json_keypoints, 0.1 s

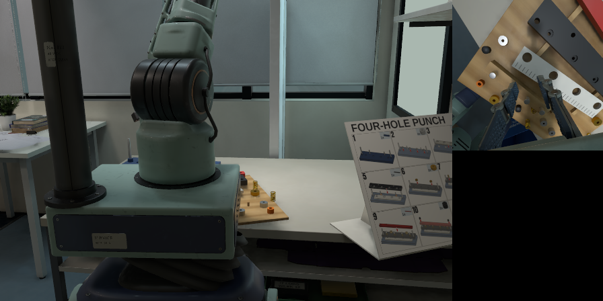R 386 114 93, 1 -1 -100, 96 -28 1, 43. Base. Camera -647 -140 439, 97 8 -25, 8 -100 -2
{"arm": {"points": [385.3, 114.5, 213.4, 356.1, 122.4, 93.1, 416.4, 104.8, 93.7]}, "base": [0.0, 0.0, 0.000]}

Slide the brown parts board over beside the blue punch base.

{"arm": {"points": [365.9, 102.4, 215.4, 334.6, 100.8, 95.4, 397.4, 103.2, 95.4]}}
